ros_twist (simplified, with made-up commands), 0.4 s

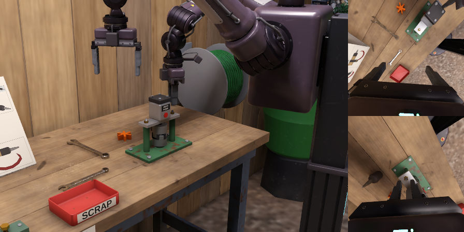R 432 -27 166, 0 0 -100, -70 71 0, 24. L 483 231 317, 0 0 -100, -95 -32 0, 110. Base. Camera -168 1164 578, 42 -84 -33, -89 -45 1

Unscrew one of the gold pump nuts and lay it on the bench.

right_twist: {linear: {x: 0.000, y: 0.000, z: -0.079}, angular: {x: 0.00, y: 0.00, z: 0.00}}
right_gripper: {position: 0.024}
left_twist: {linear: {x: 0.000, y: 0.000, z: 0.000}, angular: {x: 0.00, y: 0.00, z: 0.00}}
left_gripper: {position: 0.110}
cmd_vel: {linear: {x: 0.000, y: 0.000}, angular: {z: 0.000}}
